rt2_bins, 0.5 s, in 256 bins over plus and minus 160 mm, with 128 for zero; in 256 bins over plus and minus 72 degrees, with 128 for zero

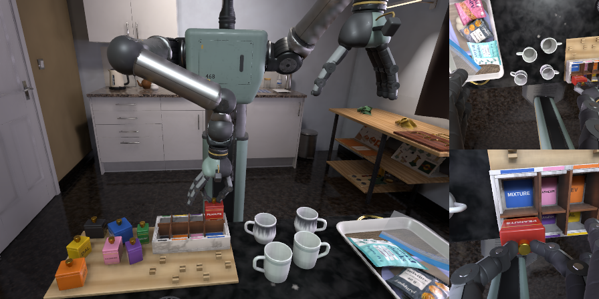R 427 -13 885, 1 -7 -100, 17 -98 7, 11, tips 0 -15 144, 23 78 146, 0 14 146, -23 78 145. L 567 293 1255, 0 0 -100, 0 -100 0, 126, tips 0 76 145, 23 -74 147, 0 -74 147, -23 -74 147. Base. Camera 1136 40 1322, -93 -3 -35, -4 100 2

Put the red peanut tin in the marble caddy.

0 129 127 119 128 128 128 255 128 128 128 128 128 128 128 128 128 128 128 128 128 128 128 128 128 128 0 128 128 128 128 128 128 128 128 128 128 128 128 128 128 128
